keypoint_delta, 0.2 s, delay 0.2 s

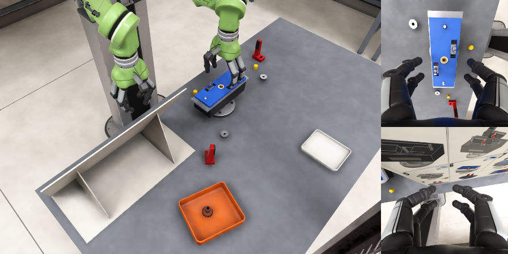R -157 639 578, 0 100 0, -81 0 -59, 31, tips 18 -23 146, 18 24 146, -18 24 146, -18 -24 147. L 110 675 731, 0 100 -1, -71 0 71, 88, tips 18 52 147, 18 -52 147, -18 -52 147, -18 52 147. Base. Camera 828, 0 80 60, 100 -1 0

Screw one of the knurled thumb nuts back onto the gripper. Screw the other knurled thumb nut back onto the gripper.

R517495512493500494507500504t500504500i500495500m500496500r500505500 L511500508510499490489499511t500491500i500509500m500509500r500491500 B500500500
